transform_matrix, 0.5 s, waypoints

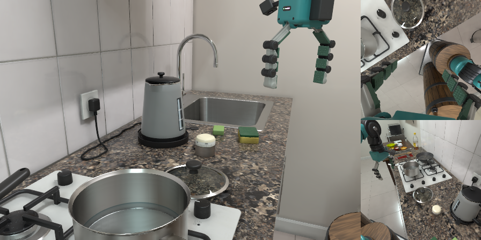R 288 363 278, 0 0 -100, 4 -100 0, 115. Camera -141 791 378, 88 -38 -29, -40 -92 1
matrix: 0.999 0.035 -0.002 0.288 0.035 -0.999 0.000 0.363 -0.002 0.000 -1.000 0.278; gripper: 0.115

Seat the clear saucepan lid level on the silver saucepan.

matrix: 0.867 0.499 -0.003 0.419 0.499 -0.867 0.005 0.448 0.000 -0.006 -1.000 0.178; gripper: 0.068
